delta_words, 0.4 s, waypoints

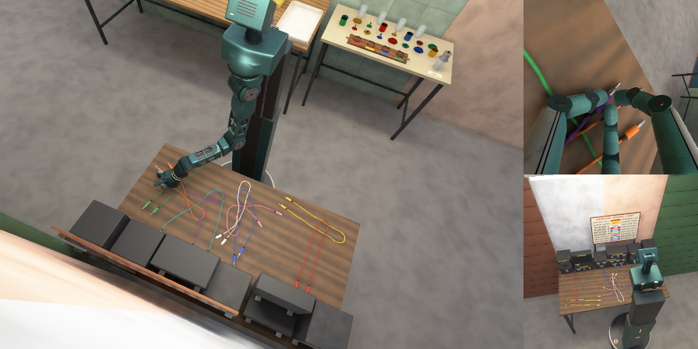R -390 1346 667, -64 69 34, 11 -36 93, 11, tips 0 -14 151, 12 7 151, -11 7 151. Base. Camera 1374, 10 88 47, 99 -11 0

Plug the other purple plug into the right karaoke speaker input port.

R left 1 down 3 ccw 1 tipleft 1 open 4t500498501i502501501m498501502 B500500500
